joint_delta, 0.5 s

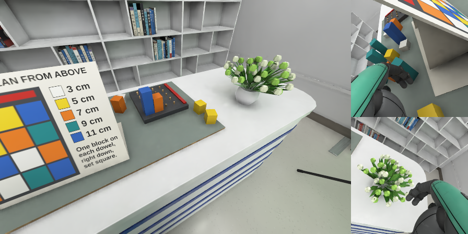R joints -7 128 49 52 121 -87 -16, 579 -467 403, -1 1 -100, 98 20 -1, 63, tips 15 8 125, 24 86 126, 6 85 125, -10 40 66, -21 39 59. L joints 119 84 -89 47 122 -97 -86, 454 638 110, 1 -1 -100, -60 80 -1, 62, tips 15 -8 124, 24 -85 125, 6 -86 125, -10 -40 66, -22 -39 60. Torso joints 94. Base. Head 0 22. Camera 244 0 386, 75 0 -66, 0 -100 0

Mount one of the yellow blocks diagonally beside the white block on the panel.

R500500500500500500500501t500500500i500500500m500500500r500500499l501500499 L459474489410518477391499t500500500i500500500m500500500r500500500l500500500 B500500500
